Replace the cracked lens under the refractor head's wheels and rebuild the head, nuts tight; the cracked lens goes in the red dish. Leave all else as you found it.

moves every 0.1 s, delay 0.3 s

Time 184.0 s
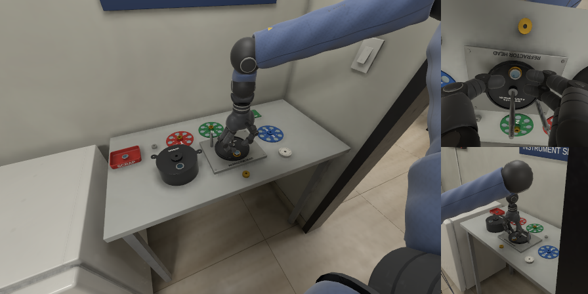C543 R514623385500600500411500455035t500471658i515530660m485528660e611500358 E487543

R469463514499493499500e472480503
R459480517499493499500e461488511
R455497519500493500500e456497517
R454512519501493500500e455505520
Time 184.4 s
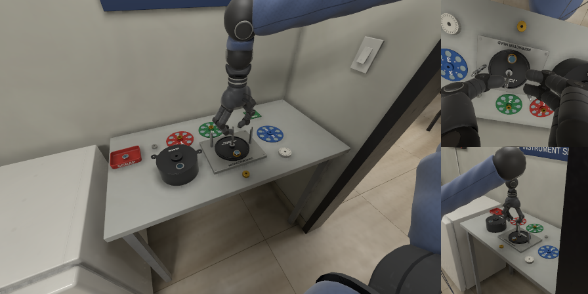C543 R503602391500600500417500445035t500471658i515528660m485528660e604489356 E487543

R456520519501493500500e456511521
R458526518501492501500e458516521
R459529517501492501500e459518520
R460530516501493501500e459520519
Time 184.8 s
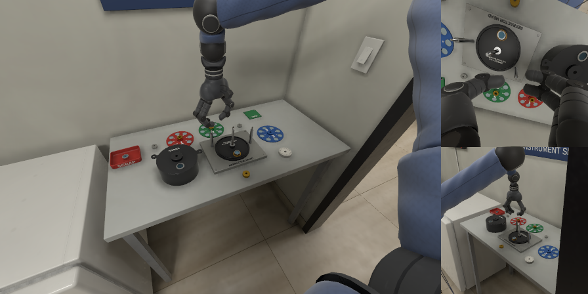C543 R487607398501600499422500437035t500471658i515528660m485528660e584488363 E487543

R460531516501493500500e458521517
R461531517501493500500e458523516
R461531517501493501500e459524514
R461530516501493501500e459523511
